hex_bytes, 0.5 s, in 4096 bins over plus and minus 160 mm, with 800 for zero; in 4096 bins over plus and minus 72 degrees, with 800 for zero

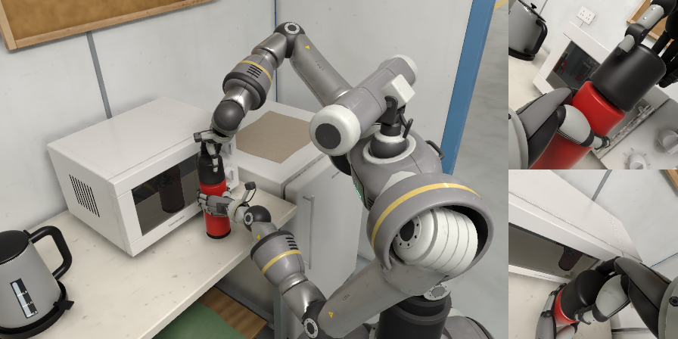R -147 596 994, -8 100 -4, -43 0 90, 65, tips 13 4 105, 18 82 105, 3 82 105, -11 77 102, -23 77 91. L -142 701 1013, -14 15 98, 99 0 14, 63, tips 13 -10 106, 17 -90 101, 3 -81 106, -11 -86 103, -24 -91 83. Camera 1648, -2 53 85, 100 4 0

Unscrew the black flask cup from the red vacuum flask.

8017F87FA86680135660C7E179183780683B81380B81C8007FB8017FF8007F680C8007FF7FF80080080066F800800800800800800800800800800800800800800800
